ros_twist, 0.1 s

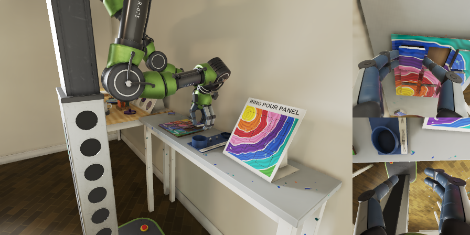R 314 -166 154, 0 0 -100, 6 -100 0, 55, tips 0 -37 145, 12 36 147, -12 36 147. L 528 99 45, 3 0 -100, -100 3 -3, 47, tips 0 32 145, 12 -33 147, -12 -32 147. Base. Camera -198 -737 420, 53 79 -30, 83 -56 0

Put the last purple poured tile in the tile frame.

right_twist: {linear: {x: 0.000, y: 0.000, z: 0.000}, angular: {x: 0.00, y: 0.00, z: 0.00}}
right_gripper: {position: 0.056}
right_thumb: {thumb_x: 0.000, thumb_y: 0.000, thumb_z: 0.000}
right_index: {index_x: 0.000, index_y: 0.000, index_z: 0.000}
right_middle: {middle_x: 0.000, middle_y: 0.000, middle_z: 0.000}
left_twist: {linear: {x: 0.000, y: 0.000, z: 0.000}, angular: {x: -0.03, y: 0.01, z: 0.03}}
left_gripper: {position: 0.033}
left_thumb: {thumb_x: 0.000, thumb_y: 0.000, thumb_z: 0.000}
left_index: {index_x: 0.000, index_y: 0.000, index_z: 0.000}
left_middle: {middle_x: 0.000, middle_y: 0.000, middle_z: 0.000}
cmd_vel: {linear: {x: 0.000, y: 0.000}, angular: {z: 0.00}}
